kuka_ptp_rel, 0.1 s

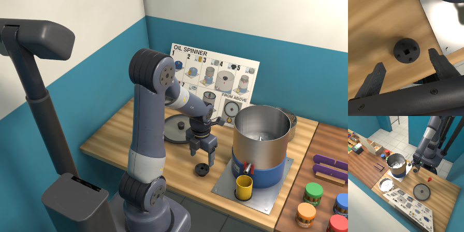R joints 6 22 116 -1 42 7, 367 -36 85, -1 -1 -100, -23 -97 1, 76. Torso joints 474. Base. Camera -459 -487 1065, 64 43 -63, 51 -86 -7

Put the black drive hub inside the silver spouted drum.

PTP_REL {A1 0.20, A2 1.38, A3 0.67, A4 0.34, A5 -2.08, A6 -0.45}
